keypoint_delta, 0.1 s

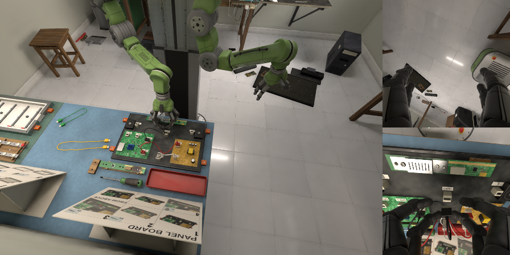R -125 741 508, -2 95 -31, 100 1 -6, 44, tips 18 -30 130, 18 30 131, -18 17 145, -18 -16 145. L 408 649 652, 23 96 14, -95 25 -20, 126, tips 18 74 147, 18 -74 147, -18 -74 147, -18 74 147. Base. Camera 825, 1 83 55, 100 -1 0

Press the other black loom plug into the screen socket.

R504516508502495488493494482i500499499m500482493r500517493 L500500500 B500500500
